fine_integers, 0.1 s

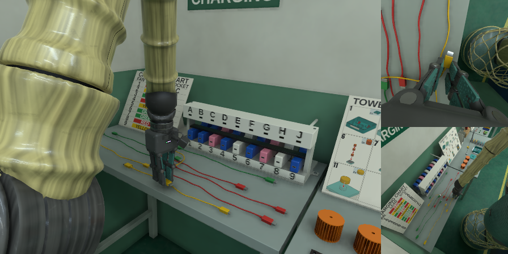R 516 -100 35, 0 0 -100, -94 34 0, 15. Base. Camera -48 -472 435, 84 42 -34, 46 -89 2
51604,-10002,3471,18034,-25692,52,1501,0,0,0

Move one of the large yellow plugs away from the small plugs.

51665,-9999,2303,18051,-25709,-5,875,-5,0,2
